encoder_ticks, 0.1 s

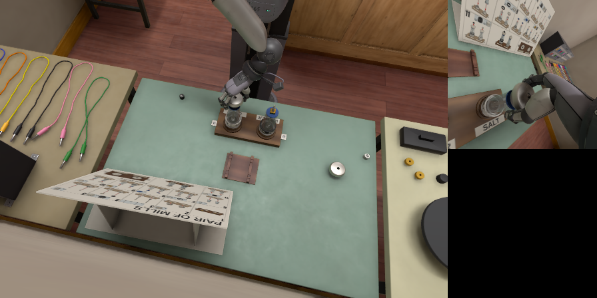R joints 129 6 48 110 97 78 -36, 444 -23 168, -1 0 -100, 56 -83 -1, 55, tips 13 7 104, 20 75 105, 5 75 105, -8 31 51. Torso joints 808. Base. Camera 938 32 897, -40 -7 -91, -21 98 2
3514,2121,2600,3300,3154,2931,1639,55,13,7,104,20,75,105,5,75,105,-8,31,51,808,0,0,2048

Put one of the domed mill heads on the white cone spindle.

3514,2121,2600,3300,3153,2931,1639,73,13,-3,104,19,83,105,5,82,105,-8,33,54,808,0,0,2048
